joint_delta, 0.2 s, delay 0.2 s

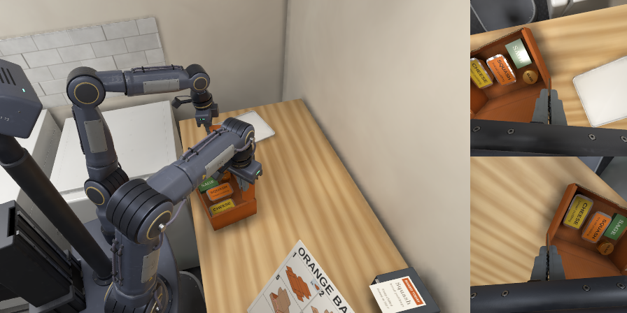R joints -44 25 -16 85 -11 76 4, 444 -46 197, 6 4 -100, -45 89 1, 2. L joints -43 15 -43 90 -8 75 -25, 447 230 196, 6 -4 -100, 47 88 -1, 2. Torso joints 501. Base. Camera 209 -588 933, 26 65 -72, 90 -43 -6

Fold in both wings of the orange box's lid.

R555481533504494505295511 L570501531475512518275513 B500500500
